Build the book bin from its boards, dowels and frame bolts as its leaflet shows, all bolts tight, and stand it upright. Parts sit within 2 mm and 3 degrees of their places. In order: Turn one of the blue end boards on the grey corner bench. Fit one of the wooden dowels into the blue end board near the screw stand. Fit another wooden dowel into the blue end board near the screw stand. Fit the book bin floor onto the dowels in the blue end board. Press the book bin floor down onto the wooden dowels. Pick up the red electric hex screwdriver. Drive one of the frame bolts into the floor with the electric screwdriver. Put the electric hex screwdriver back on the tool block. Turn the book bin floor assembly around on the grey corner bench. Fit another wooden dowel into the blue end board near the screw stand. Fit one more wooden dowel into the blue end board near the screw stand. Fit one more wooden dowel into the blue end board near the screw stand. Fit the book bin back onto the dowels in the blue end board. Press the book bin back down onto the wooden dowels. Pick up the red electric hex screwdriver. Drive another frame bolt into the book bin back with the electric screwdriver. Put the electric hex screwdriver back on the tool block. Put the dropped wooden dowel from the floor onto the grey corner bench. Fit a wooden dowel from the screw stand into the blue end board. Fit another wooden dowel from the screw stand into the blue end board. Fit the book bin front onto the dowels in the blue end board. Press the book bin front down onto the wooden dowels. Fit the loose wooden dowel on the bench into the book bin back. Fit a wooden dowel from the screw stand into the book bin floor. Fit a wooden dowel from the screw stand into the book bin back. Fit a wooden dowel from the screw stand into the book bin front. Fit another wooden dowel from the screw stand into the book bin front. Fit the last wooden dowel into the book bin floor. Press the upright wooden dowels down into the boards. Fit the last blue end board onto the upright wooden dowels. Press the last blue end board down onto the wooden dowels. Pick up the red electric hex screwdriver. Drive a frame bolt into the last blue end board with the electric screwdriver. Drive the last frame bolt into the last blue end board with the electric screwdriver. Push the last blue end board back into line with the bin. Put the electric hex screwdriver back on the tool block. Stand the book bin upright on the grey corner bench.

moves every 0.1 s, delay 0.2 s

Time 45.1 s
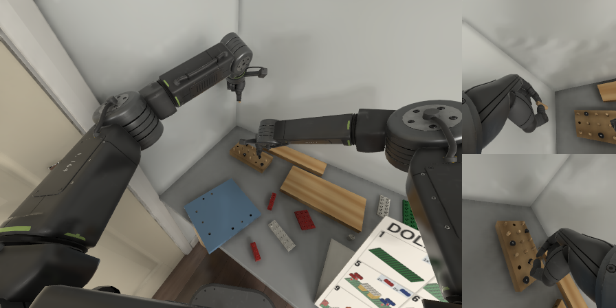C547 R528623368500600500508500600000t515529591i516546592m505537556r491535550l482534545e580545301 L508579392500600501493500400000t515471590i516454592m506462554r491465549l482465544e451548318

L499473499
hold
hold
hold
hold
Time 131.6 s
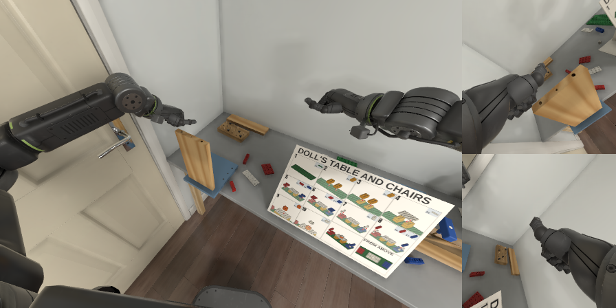C547 R561567350480586546465450579000t561572558i518535553m504534553r492532550l483532545e625538253 L457591360500600500446500416000t562427558i517464553m504466554r492469549l482468546e389557289

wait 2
Rt502498501i499498504m500500501
Rt509484513i499496522m500498510r500498504l499500501
Rt506463529i500511545m500508535r500497520l501497510
Rt487444540i501543548m500535548r498521547l499503532
Rt455436535i501554531m499555540r498551549l496530544
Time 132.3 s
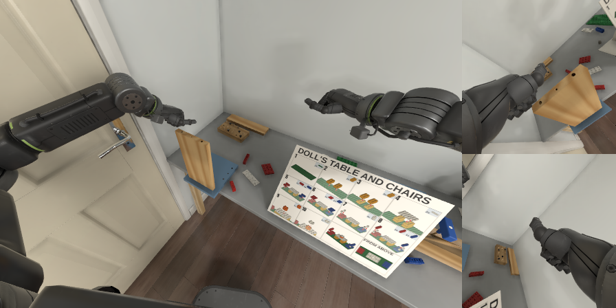C547 R561567350480586546465450579000t564569560i517532559m504533555r492531550l482532545e626538253 L457591360500600500446500416000t562427558i517464553m504466554r492469549l482468546e390557289

Rt446449519i500546508m499549520r498561531l490553532
Rt458470505m499526504l495553512
Rt483487498m500510499r500518498l503530497
Rt493496499m500504499r500505498l503512495
R500498499i500503499l502506497 L500497499
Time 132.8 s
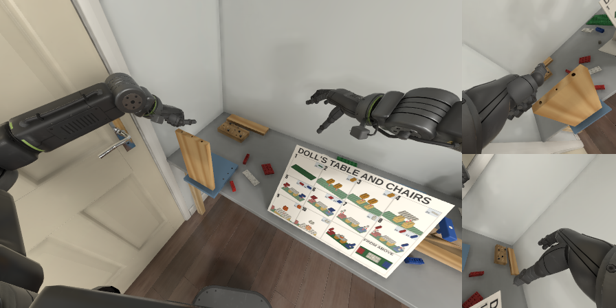C547 R561567350480586546465450579079t520494605i518586605m503586606r490585604l474575591e626538253 L457591360500600500446500416000t562427558i517464553m504466554r492469549l482468546e390557289

R500493499r500501500e500492501 L500492499e501493501
R500485499e500484501 L500485499e501485501
R500476498e500476501 L500477499e501477501
R500470498e499472501 L500470498e501473501
R500467498e499471501 L500467498e501472502
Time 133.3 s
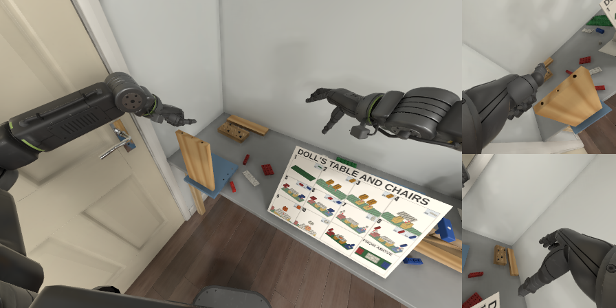C547 R561567350480586546465450579081t513490603i518589604m503590605r489590602l476587586e626538253 L457591360500600500446500416000t562427558i517464553m504466554r492469549l482468546e390557289

R500468499e499471501 L500468499e501473502
R500472499e499473501 L500472499e501474501
R500476499e499476501 L500476499e501476501
R500478499e500479501 L500478499e501479501
R499477499e500478502 L500477499e501479501
